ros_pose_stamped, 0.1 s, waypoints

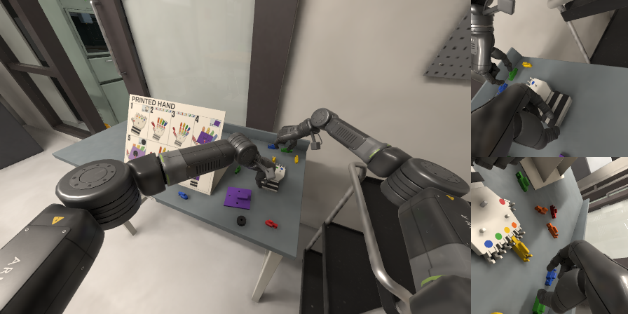R 673 -394 53, 34 -17 -92, 48 88 2, 20, tips 14 22 124, 15 71 125, 7 44 70, -10 41 61, -21 39 55. L 506 -233 26, 0 -1 -100, -37 93 -1, 5, tips 15 -32 125, 16 -61 125, 6 -44 74, -10 -40 66, -21 -40 60. Base. Head -14 32. Camera 142 -25 471, 76 -20 -62, -24 -97 3
right_pose: {position: {x: 0.6731, y: -0.3939, z: 0.0525}, orientation: {x: 0.244, y: 0.950, z: -0.040, w: 0.190}}
right_gripper: {position: 0.0203}
right_thumb: {thumb_x: 0.0145, thumb_y: 0.0223, thumb_z: 0.1240}
right_index: {index_x: 0.0151, index_y: 0.0709, index_z: 0.1251}
right_middle: {middle_x: 0.0066, middle_y: 0.0443, middle_z: 0.0700}
right_ring: {ring_x: -0.0098, ring_y: 0.0408, ring_z: 0.0614}
right_little: {little_x: -0.0214, little_y: 0.0395, little_z: 0.0553}
left_pose: {position: {x: 0.5062, y: -0.2328, z: 0.0264}, orientation: {x: -0.189, y: 0.982, z: -0.003, w: 0.002}}
left_gripper: {position: 0.0052}
left_thumb: {thumb_x: 0.0148, thumb_y: -0.0324, thumb_z: 0.1246}
left_index: {index_x: 0.0156, index_y: -0.0615, index_z: 0.1251}
left_middle: {middle_x: 0.0063, middle_y: -0.0437, middle_z: 0.0744}
left_ring: {ring_x: -0.0099, ring_y: -0.0402, ring_z: 0.0662}
left_little: {little_x: -0.0215, little_y: -0.0395, little_z: 0.0599}
base: {forward: 0.0000, left: 0.0000, turn_left: 0.000}
head: {pan: -0.240, tilt: 0.551}

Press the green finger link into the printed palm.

right_pose: {position: {x: 0.6935, y: -0.4268, z: 0.0513}, orientation: {x: 0.242, y: 0.949, z: -0.044, w: 0.198}}
right_gripper: {position: 0.0213}
right_thumb: {thumb_x: 0.0146, thumb_y: 0.0215, thumb_z: 0.1240}
right_index: {index_x: 0.0150, index_y: 0.0712, index_z: 0.1250}
right_middle: {middle_x: 0.0066, middle_y: 0.0433, middle_z: 0.0740}
right_ring: {ring_x: -0.0098, ring_y: 0.0406, ring_z: 0.0631}
right_little: {little_x: -0.0209, little_y: 0.0384, little_z: 0.0569}
left_pose: {position: {x: 0.5059, y: -0.2318, z: 0.0215}, orientation: {x: -0.185, y: 0.983, z: -0.001, w: 0.001}}
left_gripper: {position: 0.0058}
left_thumb: {thumb_x: 0.0156, thumb_y: -0.0325, thumb_z: 0.1250}
left_index: {index_x: 0.0144, index_y: -0.0635, index_z: 0.1261}
left_middle: {middle_x: 0.0061, middle_y: -0.0431, middle_z: 0.0740}
left_ring: {ring_x: -0.0092, ring_y: -0.0403, ring_z: 0.0663}
left_little: {little_x: -0.0215, little_y: -0.0395, little_z: 0.0598}
base: {forward: -0.0004, left: 0.0003, turn_left: -0.001}
head: {pan: -0.234, tilt: 0.547}
